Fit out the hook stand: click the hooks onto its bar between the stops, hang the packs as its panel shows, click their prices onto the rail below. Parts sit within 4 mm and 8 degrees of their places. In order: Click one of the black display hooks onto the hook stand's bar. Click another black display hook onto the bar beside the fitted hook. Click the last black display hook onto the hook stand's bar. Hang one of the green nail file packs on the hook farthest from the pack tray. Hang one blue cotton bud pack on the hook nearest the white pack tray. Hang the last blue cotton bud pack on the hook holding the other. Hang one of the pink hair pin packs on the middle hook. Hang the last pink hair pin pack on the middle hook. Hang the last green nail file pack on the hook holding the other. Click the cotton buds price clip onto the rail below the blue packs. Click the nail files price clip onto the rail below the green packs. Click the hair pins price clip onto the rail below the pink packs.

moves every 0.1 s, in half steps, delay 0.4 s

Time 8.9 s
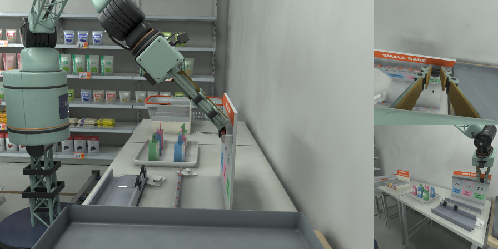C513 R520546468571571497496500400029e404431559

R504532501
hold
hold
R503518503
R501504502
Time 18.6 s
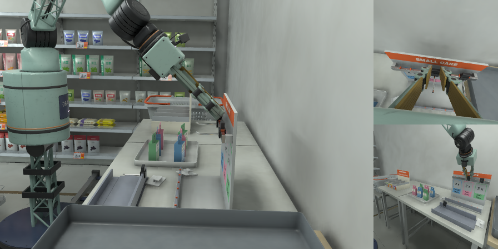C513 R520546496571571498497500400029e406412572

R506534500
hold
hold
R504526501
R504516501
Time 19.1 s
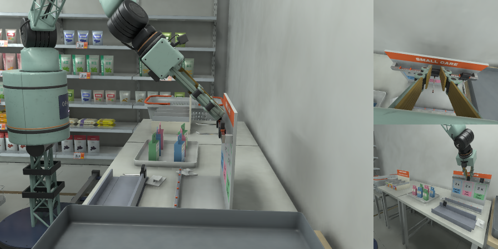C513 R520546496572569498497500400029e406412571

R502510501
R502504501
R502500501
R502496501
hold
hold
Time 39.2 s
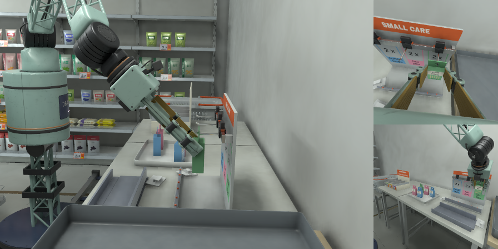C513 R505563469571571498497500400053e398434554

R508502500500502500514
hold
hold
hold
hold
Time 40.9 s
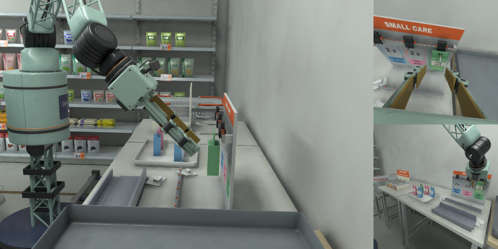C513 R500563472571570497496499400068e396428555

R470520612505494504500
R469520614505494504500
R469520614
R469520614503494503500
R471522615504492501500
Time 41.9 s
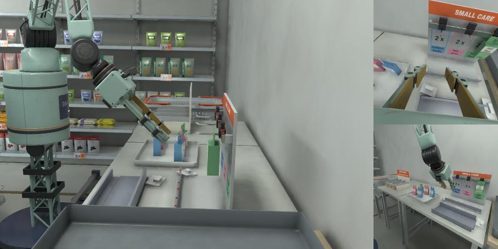C513 R480572527571570498499498400068e395404569

R470520612504494501500
R469520614504494501500
R470522612504494501500
R468520611504494501500
R470520612504494501500
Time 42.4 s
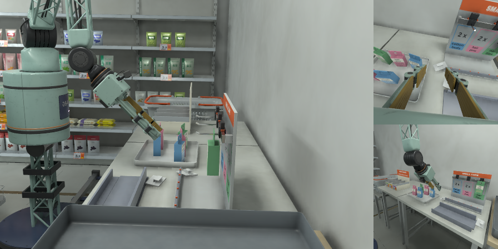C513 R471577555571570499501498400068e398401574

R471518608
R473518600
R477516579502496501500
R485512554
R494506527
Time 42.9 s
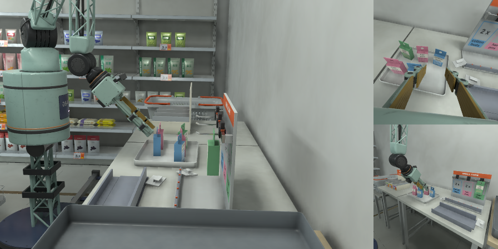C513 R462581584571571501503499400068e406404578

R499502510504496499500
hold
hold
hold
hold
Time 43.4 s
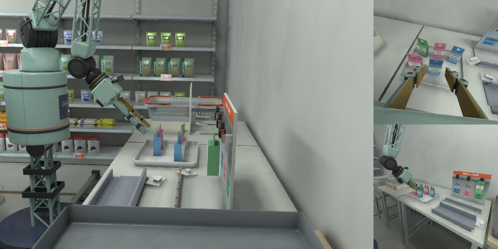C513 R457585601571571502504499400068e414409580

R513516499
R525534499
R535544500
R533540501
R529534502
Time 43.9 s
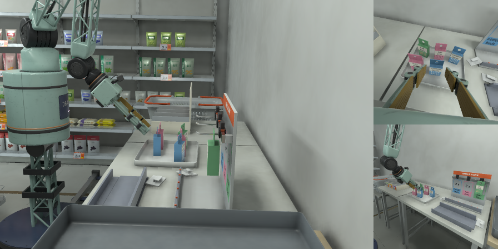C513 R457585601571571504506500400068e413409579

R525528501
R514516502
hold
hold
R500500500500500500484
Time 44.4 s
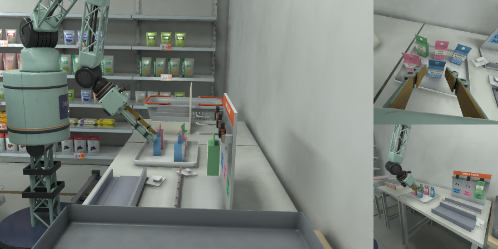C513 R465594601571571505506501400068e422419580

hold
hold
hold
hold
hold
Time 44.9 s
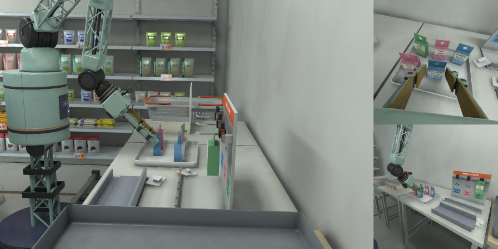C513 R467596602571571505506500400068e424421580

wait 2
R501478496
R503456488
R511446463
R519452435499502502500
R527458412
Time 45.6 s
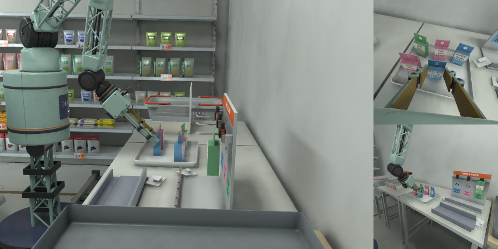C513 R467596602571571505506500400053e424421580

R530460404500504500500
R529466400
R530468403498504499500
R531466401498506499500
R532466403498506499500
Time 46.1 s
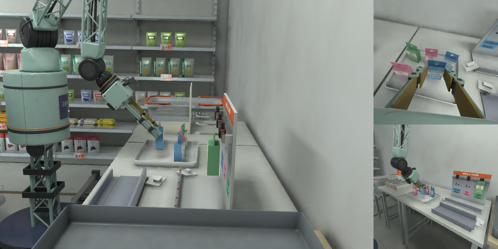C513 R471585590570571504505500400053e415407582

R530466403498506499500
R528466402
R531466401498506499500
R531466401
R532466403497506497500
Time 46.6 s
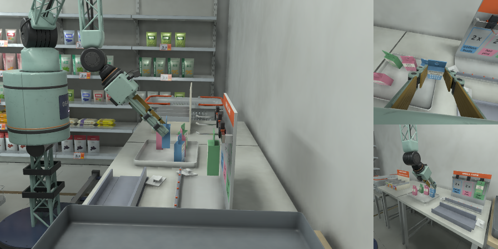C513 R479576564570571503503501400053e405400580

R535466406497506497500
R545470417496506499500
R555476433
R555488460
R545496482499504498500
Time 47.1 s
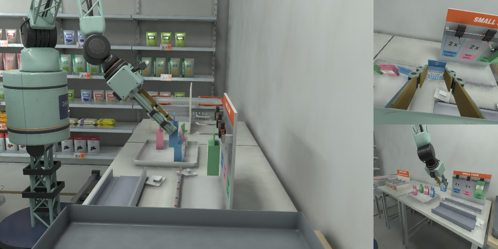C513 R487567539570571501500501400053e400399577

R528498498
hold
hold
R500500500499502498500
R500500500
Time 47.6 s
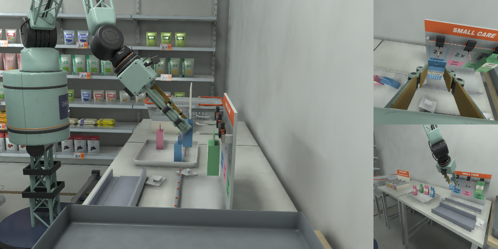C513 R499562524570572499498501400053e402402576

hold
hold
R515500498
R528502496
R536506498
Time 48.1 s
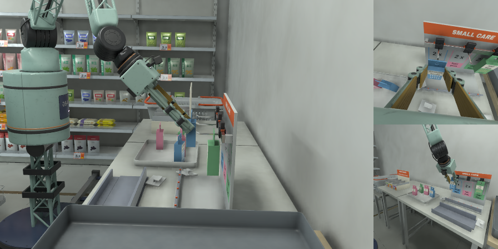C513 R500562524571571498496500400053e403402577

R534508497
R536506498498500499500
R540504499
R538502498
R532500497
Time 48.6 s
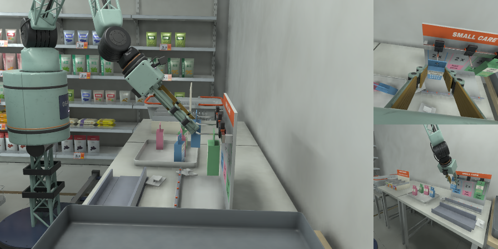C513 R505563524571571498497500400053e406404577

R521502498
R508502500500500500514
hold
hold
hold
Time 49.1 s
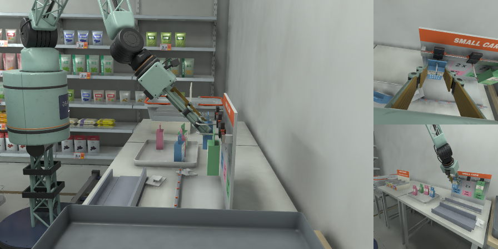C513 R514564523571571498497500400053e411408578

hold
hold
hold
hold
hold
hold
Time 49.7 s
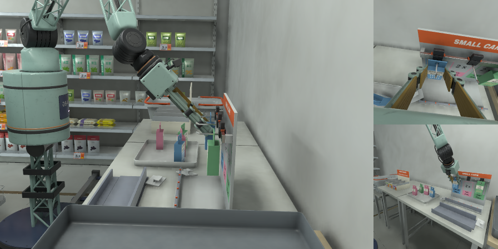C513 R515564523570571498497500400053e411408578

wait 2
R479496502
R453494505
R427492516501502498500
R418500533
R430516561502504501500
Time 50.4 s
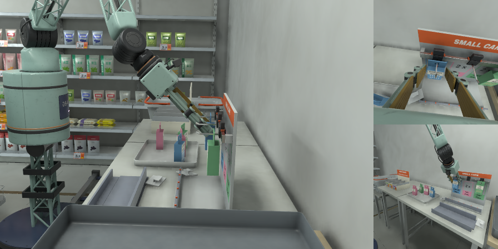C513 R515564523571571498497500400068e411408578

R450530586501506502500
R465540600501508502500
R466542603501508502500
R469542601501508502500
R471542602501508502500
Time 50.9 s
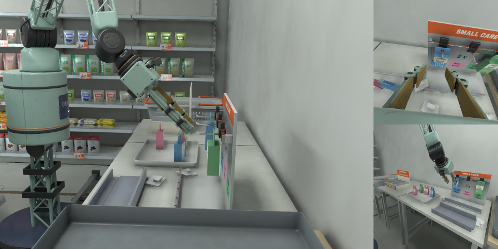C513 R498564530571570496494500400068e404401578

R469540601501508502500
R469540599504508501500
R470540596504506501500
R475536586502506501500
R480528569501504502500
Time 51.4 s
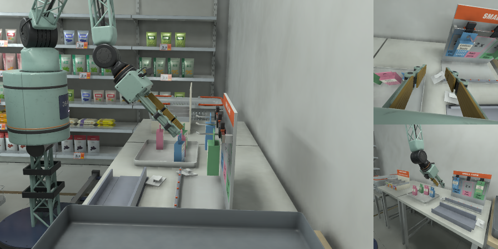C513 R490574555570570489486499401068e411400585

R486520548501502502500
R493510525502500501500
hold
hold
hold
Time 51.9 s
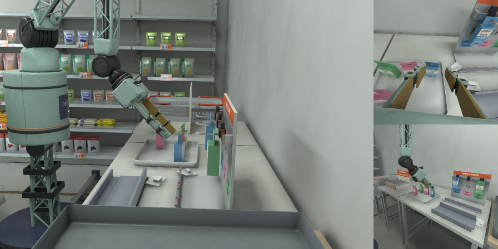C513 R482583578569570484479499402068e423405592

hold
R513516498
R527534493
R534544491
R531542492
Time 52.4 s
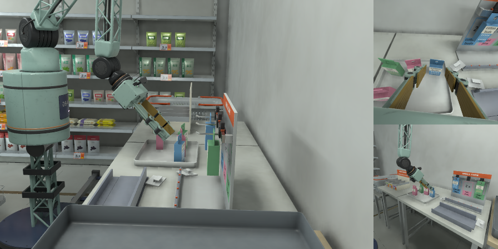C513 R481584581569571484478500402068e425407592

R529534494500500500500
R526530497
R513516498
hold
hold
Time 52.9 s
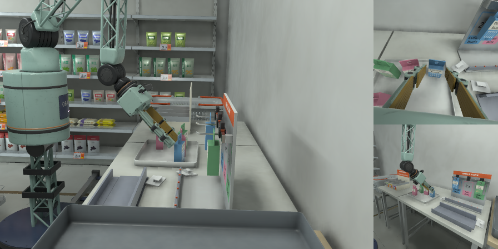C513 R487592580569571485479500402068e430414591

R500498500500500500484
hold
hold
hold
hold
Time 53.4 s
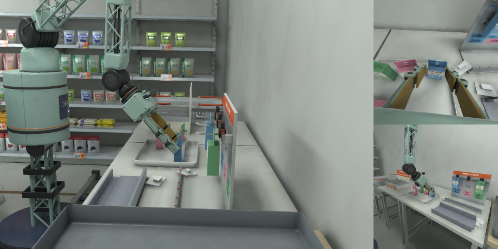C513 R490596579569571485479500402068e432418591

hold
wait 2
R501478498
R501454488
R505438460500496500500
R512440429500494500500
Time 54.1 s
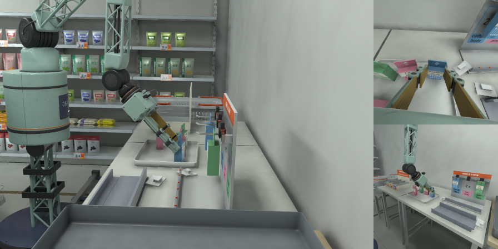C513 R490596579569571485479500402053e432418591

R516446407500490500500
R514448400500490500500
R515450396500490500500
R517452397500490500500
R517452397500492500500
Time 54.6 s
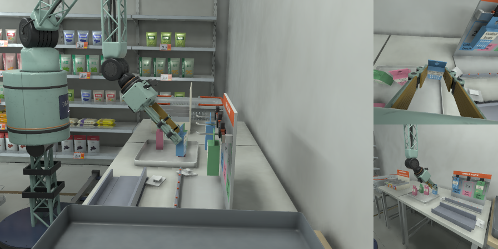C513 R492584569569571487481500402053e425408591

R517450399501492498500
R515452404499492498500
R516456409499492498500
R512466429498494499500
R508476450
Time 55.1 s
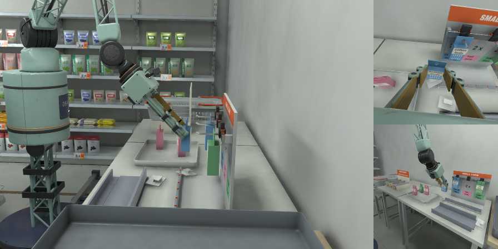C513 R497572542570572494491501400053e410402583

R505486476497500497500
hold
hold
hold
hold
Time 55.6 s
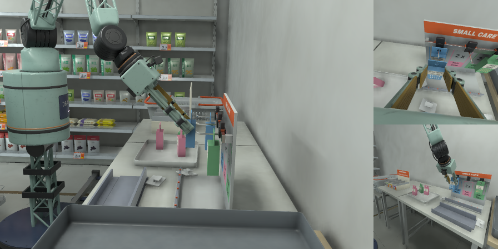C513 R500562524570572499497501400053e403402577

hold
R516500501
R531502501
R537508500
R530510498
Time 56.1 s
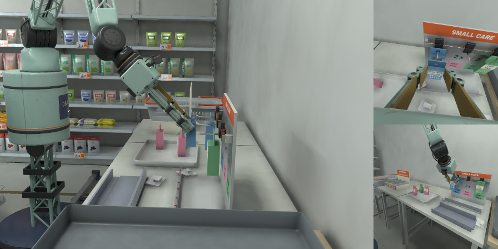C513 R500562524571571497497500400053e403402576

R517510499
R506506500500500500514
hold
hold
R500502500
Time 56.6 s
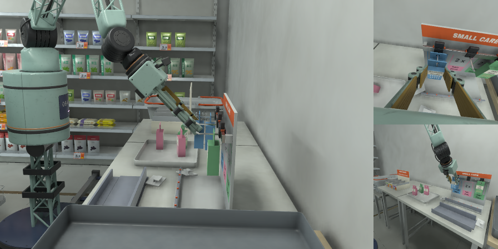C513 R507564524570571498497500400053e407405577

hold
hold
hold
R479496502
R453492503
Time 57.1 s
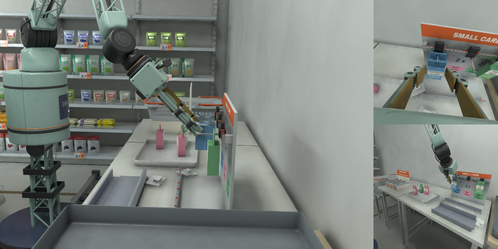C513 R507564524570571498497500400068e407406577

R425490514
R413496529
R419508556500498500500
R432518578
R442530592501496502500
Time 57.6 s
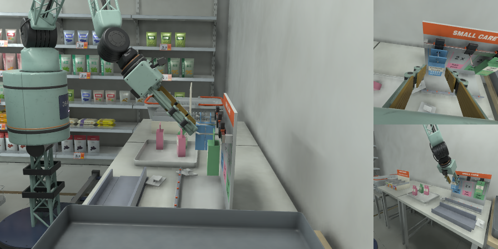C513 R501563524571571497496500400068e405404577

R446530595
R446528595
R447530597504496501500
R447530597
R448532595504494501500
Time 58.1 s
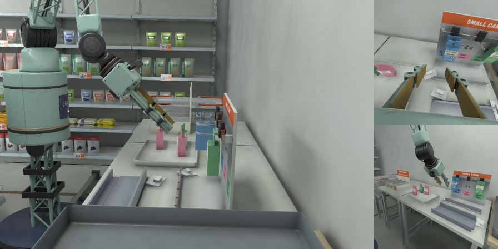C513 R482567541571570497497498400068e398397578

R448530595
R448528595
R451528592504496501500
R455526585
R464520567504496501500
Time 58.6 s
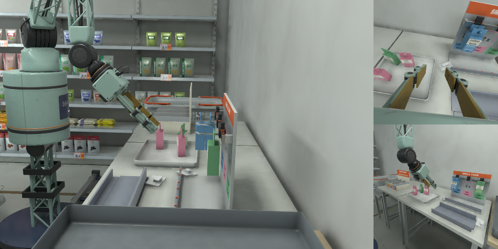C513 R468574565571570498498498400068e399397579

R476516547
R489508524
hold
R500500500
hold
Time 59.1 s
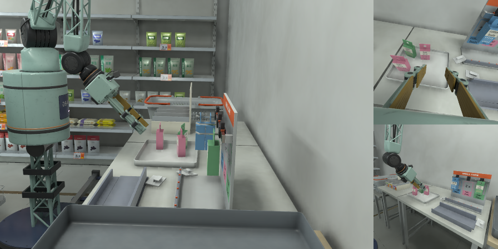C513 R456580585571571499499499400068e403402577

R500500500500498500500 B500501500
B500508500
B500521500
B500536500
B500549500
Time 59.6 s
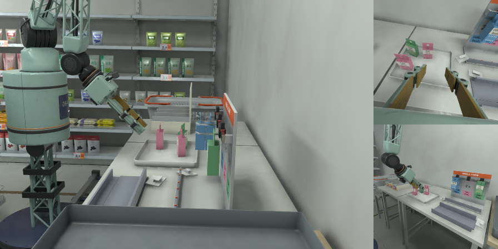C513 R455580587571571500500500400068e403403576

B501555500
B501556500
B500551500
B500542499
B500528499
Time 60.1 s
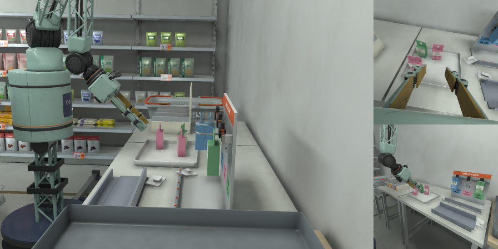C513 R455580603571571501501500400068e403403589

B500512500
hold
hold
hold
hold
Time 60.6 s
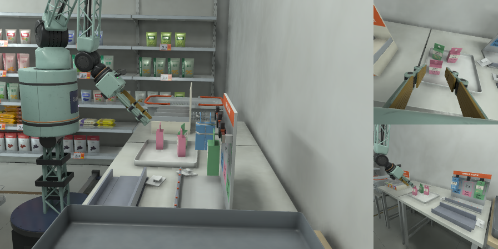C513 R456580625571571500500499400068e404403613

hold
R506508500
R510518501
R514522502
R510516501
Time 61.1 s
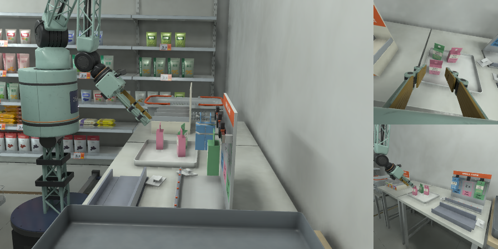C513 R456580624571571500501500400068e404403613

R506508500
hold
hold
hold
hold
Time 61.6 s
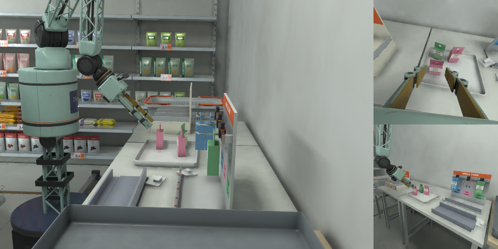C513 R459584624571571501501500400068e407407613

hold
R513516499
R525534499
R534544499
R534540499
R529534500
R525532499
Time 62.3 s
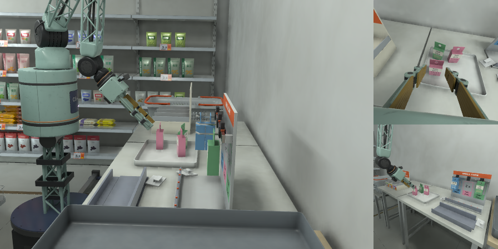C513 R460586624571571501501500400068e409408612

R515516500
hold
hold
R498500499500500500484
hold
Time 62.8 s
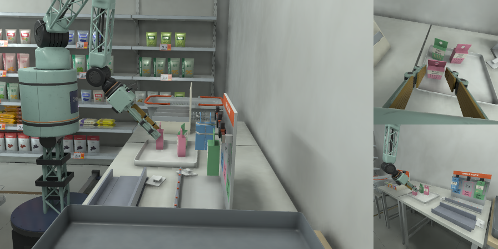C513 R468596624571571501501500400068e417418612

R500500500
hold
hold
hold
hold
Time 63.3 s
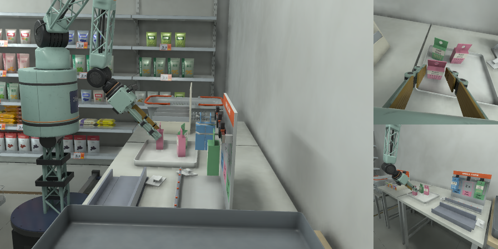C513 R468596624571571501501500400063e418419612

hold
R501476496
R502454486
R508448457
R519460420
R525472399
R523474390500502500500
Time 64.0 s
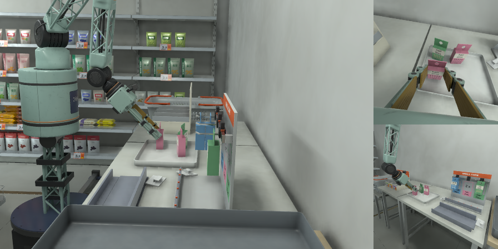C513 R468595624571571501501500400053e417417613

R524476388
R526476389
R525476391
R525478391
R525476391
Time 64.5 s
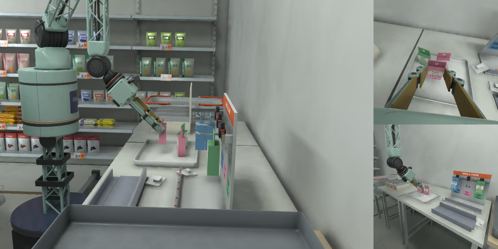C513 R473585605570571501501501400053e407407612

R527476391496504499500
R527476391
R527476391
R527478391499504498500
R527478391
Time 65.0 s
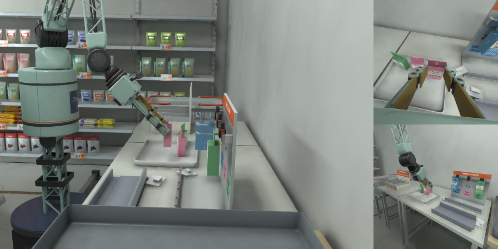C513 R479579576570571502501501400053e399407607

R527478391497506497500
R527476391
R527478391
R528476389
R527476391497504497500
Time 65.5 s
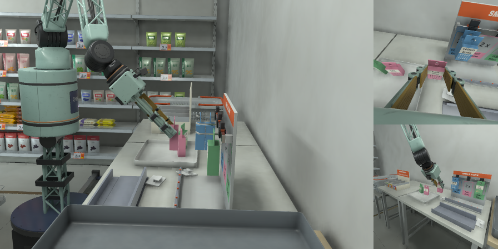C513 R486573548570572501500502400053e395412601

R528478394
R527480398
R528480404
R522484425
R517490447
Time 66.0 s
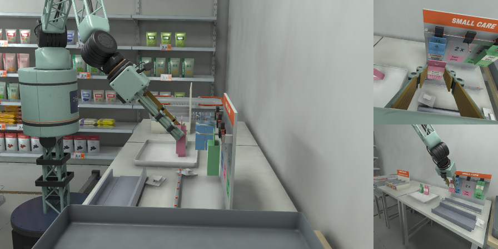C513 R493567519570572500499501400053e394423593

R512494474497504495500
hold
R503500503497504497500
hold
hold
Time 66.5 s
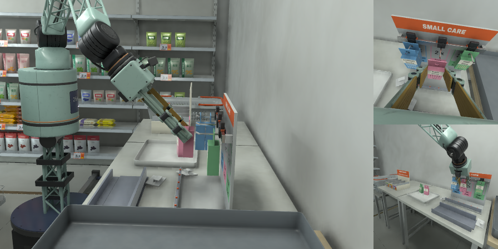C513 R498562497569572500499501400053e394438586

hold
hold
R515500500
R530504498
R538508498
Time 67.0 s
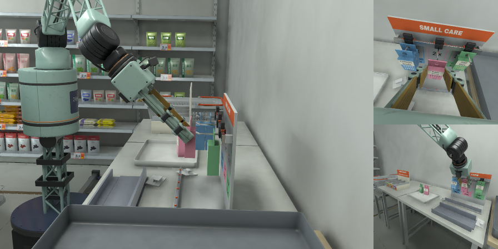C513 R499562496571571497496500400053e394438587

R534510499
R534506497
R540506499
R542502500
R534500499
